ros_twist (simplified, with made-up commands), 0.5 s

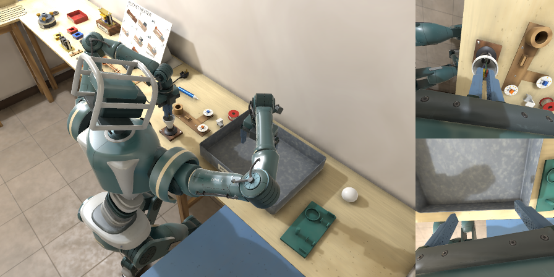R 334 -356 213, 0 0 -100, 0 -100 0, 110. L 344 101 127, -5 0 -100, 98 -18 -5, 9. Base. Camera -382 -702 1109, 53 43 -74, 60 -80 -3

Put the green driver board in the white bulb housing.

right_twist: {linear: {x: 0.000, y: 0.000, z: 0.000}, angular: {x: 0.00, y: 0.00, z: 0.00}}
right_gripper: {position: 0.110}
left_twist: {linear: {x: 0.000, y: 0.000, z: -0.024}, angular: {x: 0.00, y: 0.00, z: 0.00}}
left_gripper: {position: 0.008}
cmd_vel: {linear: {x: 0.000, y: 0.000}, angular: {z: 0.000}}
